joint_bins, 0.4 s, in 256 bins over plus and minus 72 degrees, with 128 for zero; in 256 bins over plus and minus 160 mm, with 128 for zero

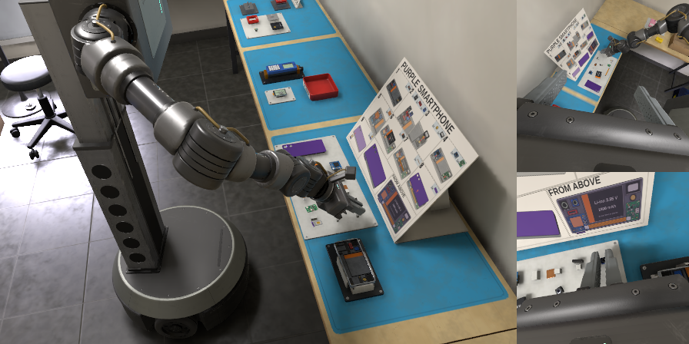R joints 78 51 -123 92 -4 -26 -75, 638 -360 47, 69 14 -71, 20 -98 0, 9. L joints 127 37 -60 127 -72 21 -40, 395 69 602, 38 -65 -66, -89 -46 -6, 110. Torso joints 815. Base. Camera 458 -1164 958, -6 72 -69, 100 1 -7

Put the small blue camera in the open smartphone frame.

128 142 131 125 128 142 119 19 128 128 128 128 128 128 128 255 129 128 128 128
